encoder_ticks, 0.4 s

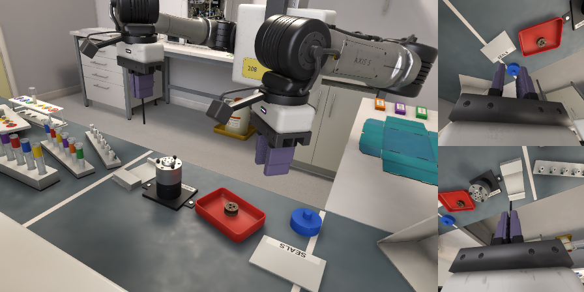R joints 100 18 -88 70 97 -98 -117, 620 -85 219, 0 0 -100, -17 -98 0, 3. L joints 95 27 -84 57 89 -99 -13, 681 245 189, 0 0 -100, -68 -73 0, 24. Torso joints 219. Base. Camera 1070 363 414, -78 -43 -46, -51 86 6
3186,2256,1047,2846,3157,932,711,3,3129,2356,1087,2693,3064,921,1901,24,219,0,0,2048

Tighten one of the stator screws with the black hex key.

3165,2123,1041,2739,3137,958,648,0,3127,2356,1087,2691,3063,923,1898,24,222,0,0,2048
